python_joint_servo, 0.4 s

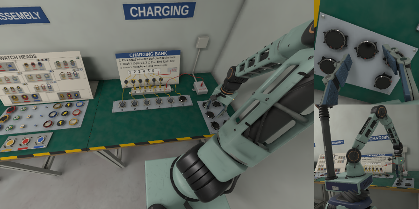R joints 63 30 28 119 -23 37 -144, 358 -264 55, 0 0 -100, 82 58 0, 72. Torso joints 323. Base. Camera -6 127 651, 60 -7 -79, -11 -99 0
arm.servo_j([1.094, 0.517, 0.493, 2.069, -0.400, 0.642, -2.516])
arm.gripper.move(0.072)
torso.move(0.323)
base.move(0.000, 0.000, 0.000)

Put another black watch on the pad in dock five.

arm.servo_j([1.059, 0.572, 0.452, 2.076, -0.446, 0.579, -2.479])
arm.gripper.move(0.068)
